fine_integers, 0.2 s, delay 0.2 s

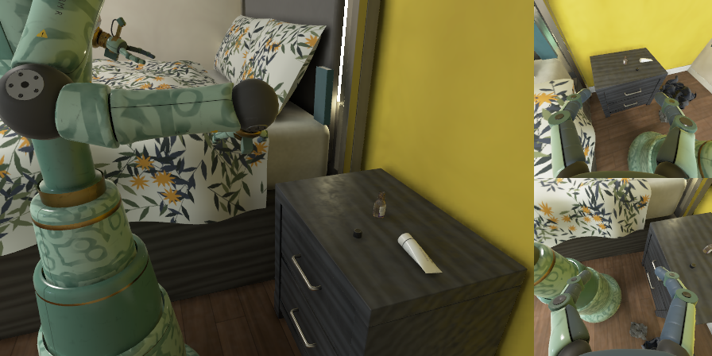R 110 -331 960, 63 53 -57, 63 -78 -3, 64, tips 0 -38 97, 0 37 97. L 310 60 1049, 41 -81 -41, -90 -44 -4, 65, tips 0 38 97, 0 -37 97. Camera -406 -654 1180, 80 42 -44, 46 -89 0
11047,-33069,95954,-23835,-8149,-12347,6440,0,-3810,9656,0,3719,9706,30969,5957,104915,19017,-12195,12573,6459,0,3807,9668,0,-3742,9708

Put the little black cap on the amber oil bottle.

19955,-37115,96342,-26801,-5934,-10187,4743,0,-2984,9613,0,2844,9665,36482,1625,108720,20092,-15179,11038,4765,0,2893,9681,0,-2786,9721
